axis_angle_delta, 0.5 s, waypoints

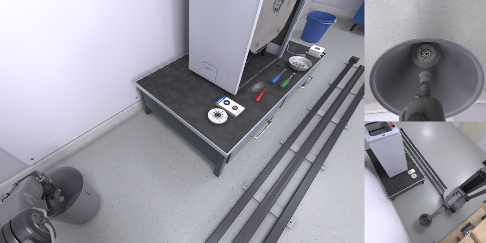R 683 -8 262, 0 0 -100, 0 100 0, 40. Base. Camera 100 -205 1101, 43 -46 -77, -75 -66 -2

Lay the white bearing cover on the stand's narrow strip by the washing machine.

position: -3.9 -2.0 10.2; rotation: -0.83 0.55 -0.01 0.3
base: 0.0 0.0 0.0
